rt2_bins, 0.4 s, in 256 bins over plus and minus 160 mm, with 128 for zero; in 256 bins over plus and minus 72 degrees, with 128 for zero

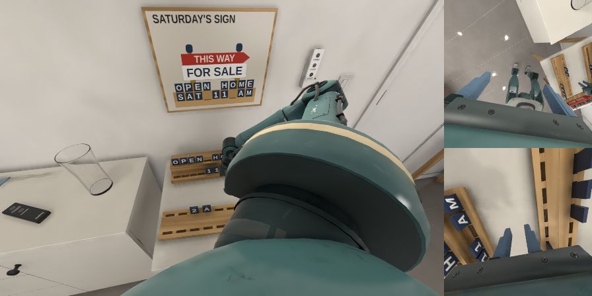R 268 -445 91, 0 -1 -100, -65 76 -1, 27. L 383 164 541, 0 0 -100, 0 -100 0, 110. Base. Head -58 40. Camera 74 -72 649, 41 -65 -64, -85 -53 0

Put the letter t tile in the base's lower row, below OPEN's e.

0 55 150 127 128 128 127 193 128 128 128 128 128 128 0 128 128 128 128 128
